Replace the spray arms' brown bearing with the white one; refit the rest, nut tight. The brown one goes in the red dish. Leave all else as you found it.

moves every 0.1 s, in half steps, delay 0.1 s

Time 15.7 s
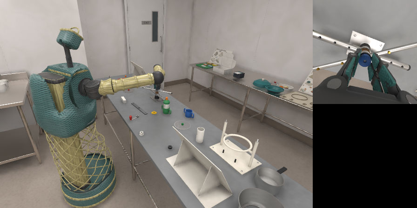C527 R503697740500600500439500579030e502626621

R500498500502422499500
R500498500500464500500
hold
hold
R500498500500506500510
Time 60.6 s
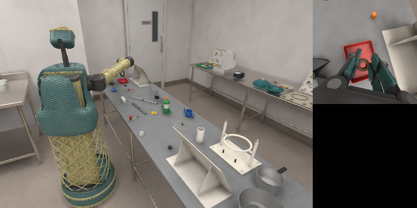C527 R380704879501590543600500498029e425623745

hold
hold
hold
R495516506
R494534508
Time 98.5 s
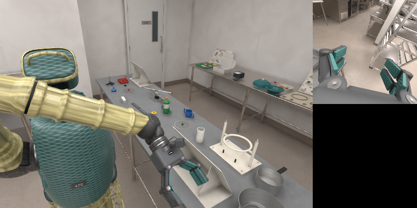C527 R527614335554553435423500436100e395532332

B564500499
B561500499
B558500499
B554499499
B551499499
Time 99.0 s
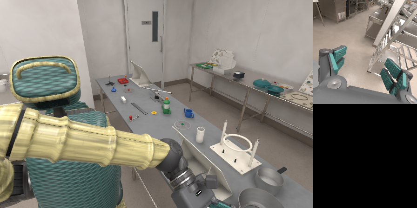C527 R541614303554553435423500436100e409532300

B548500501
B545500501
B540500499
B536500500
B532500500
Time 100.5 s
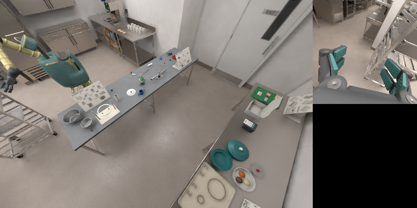C555 R063711454452553430417500556100e024630580

hold
hold
hold
R514500488
R530500474
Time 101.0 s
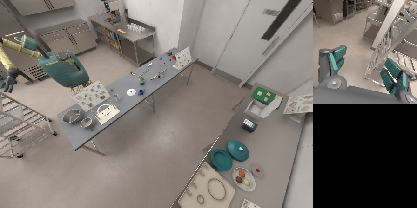C555 R063712454452553430417500557100e024630580

R548500460
R556500452
R556500454
R550500458
R540500468
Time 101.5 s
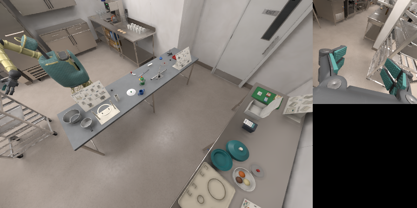C555 R075712444452553430418500557100e034632569

R528500478
R512498490
hold
R500500500
hold
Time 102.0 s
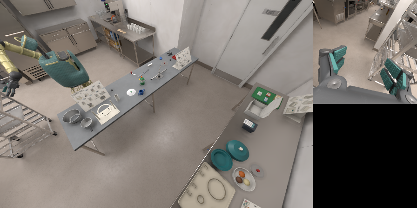C555 R081712438452553430418500557100e039633564

hold
hold
B502500501
B506500505
B513500510
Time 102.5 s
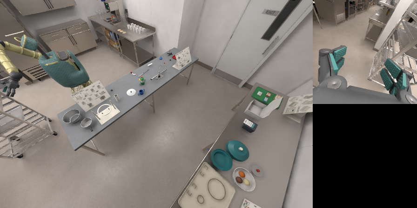C555 R082712438452553430417500556100e038633563

B520500516
B526501521
B533501527
R502500498 B540501530
B545501534
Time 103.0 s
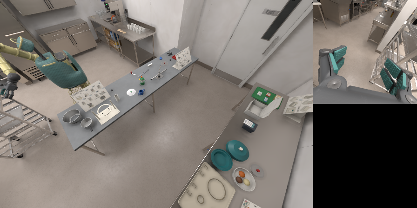C555 R084711428457553427414500551100e032633550

B550502540
B555502544
B560503546
R500502498 B564503550
R500502498 B566503550
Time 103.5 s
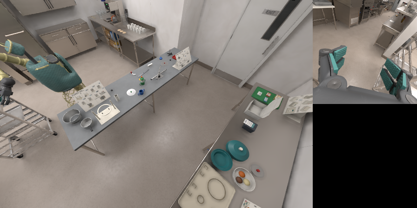C555 R091711405469553421407500537100e022633517

B569503553
B571504555
R502500500 B573504557
B572504555
B572504556
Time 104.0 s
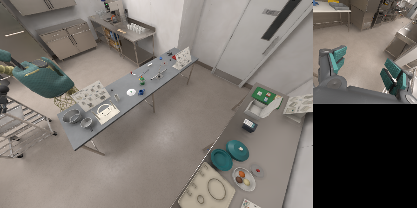C555 R106712376486553417401500517100e015633472

B571504555
B570504553
B567503551
B565503550
B562503549
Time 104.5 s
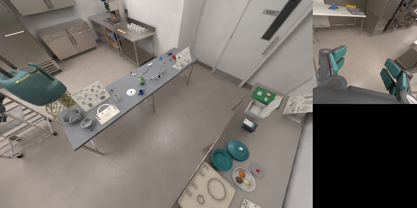C555 R127712351503553415400500496100e018633426

B557503544
B552503540
R500498504 B547502536
B542502530
B536502527
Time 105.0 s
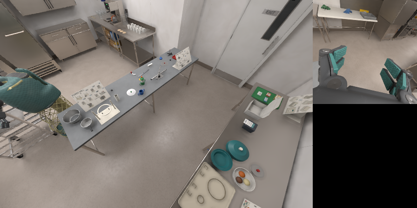C555 R147712334518553417402500479100e027633390

R500498502 B530501522
B523501516
R498498502 B516501512
B509501507
R498498502
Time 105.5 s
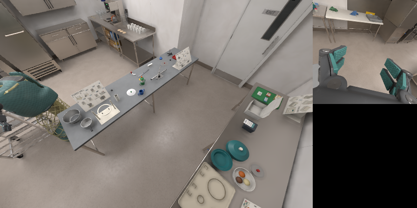C555 R158712327524553419404500472100e033633373

B502501503
B505501506
B509501508
B512501508
B515501508
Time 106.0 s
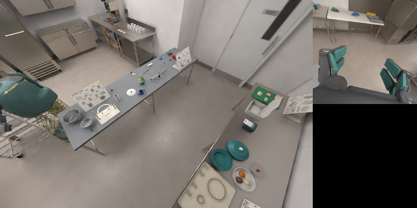C555 R160711326526553419405500470100e035633369

B519501509
B522501510
B525501511
B529501513
B532501513
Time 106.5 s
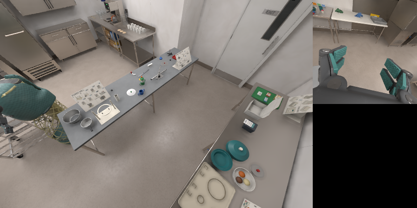C555 R168712321530553421406500465100e040633357

B535501515
B538500517
B540500518
B544500522
R502500502 B547501525
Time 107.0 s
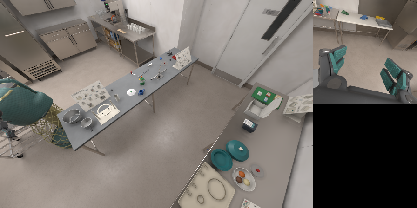C555 R180711311536553423410500457100e050633337

B549501527
B551501527
B554501530
B556501532
R502502498 B559501534
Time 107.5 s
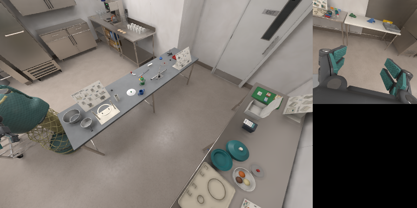C555 R199711300545553428415500447100e067633310

B562501537
B563501539
B564502540
B567502542
B568502542
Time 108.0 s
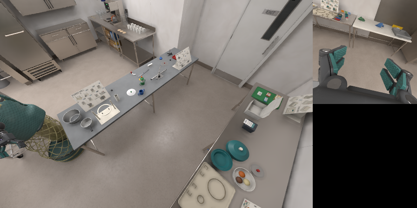C555 R223711288555553435424500435100e091633280

B569502544
B571503545
B572503546
B572503544
B574503545
